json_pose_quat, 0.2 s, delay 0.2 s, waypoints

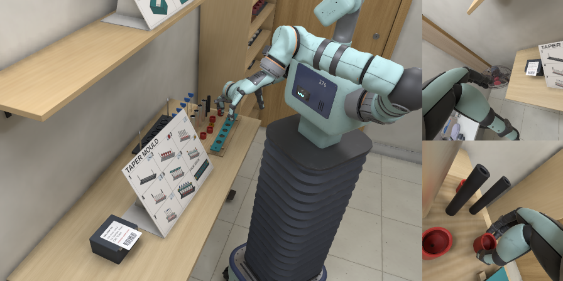R 50 -579 32, 0 0 -100, -24 -97 0, 28, tips 13 18 104, 18 59 106, 3 58 106. L 438 113 551, 0 0 -100, -100 0 0, 81, tips 13 10 103, 18 -89 104, 3 -90 105. Base. Camera 949 743 1067, -43 -67 -61, -86 51 5
{"right": {"position": [0.050, -0.579, 0.032], "rotation": [0.001, 0.993, -0.119, 0.002], "gripper": 0.028, "thumb": [0.013, 0.018, 0.104], "index": [0.018, 0.059, 0.106], "middle": [0.003, 0.058, 0.106]}, "left": {"position": [0.438, 0.113, 0.551], "rotation": [0.000, -0.708, 0.707, 0.002], "gripper": 0.081, "thumb": [0.013, 0.010, 0.103], "index": [0.018, -0.089, 0.104], "middle": [0.003, -0.090, 0.105]}, "base": [0.000, 0.000, 0.000]}

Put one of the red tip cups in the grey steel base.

{"right": {"position": [0.051, -0.579, 0.049], "gripper": 0.012, "thumb": [0.014, 0.030, 0.102], "index": [0.018, 0.051, 0.104], "middle": [0.003, 0.055, 0.104]}, "left": {"position": [0.438, 0.113, 0.552], "rotation": [0.000, -0.707, 0.707, 0.001]}}
